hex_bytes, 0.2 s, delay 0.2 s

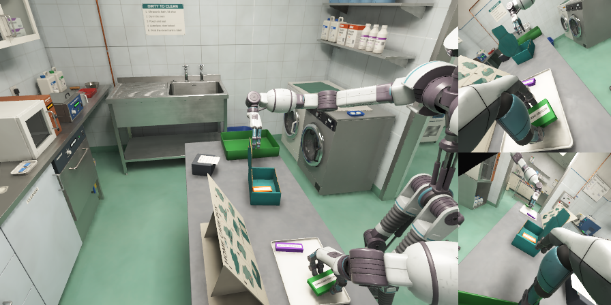R 161 697 1351, 0 99 -15, -4 -15 -99, 119, tips 22 -14 152, 30 129 154, 6 130 155. L 326 792 543, -1 100 1, 38 2 -93, 51, tips 21 -21 153, 30 -93 154, 6 -93 155. Base. Camera 843, 0 50 87, 100 -1 0

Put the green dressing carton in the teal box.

8008008008008008000008008008008008008008008008008126A16A3800800800B16800800800800800800800800800800800800
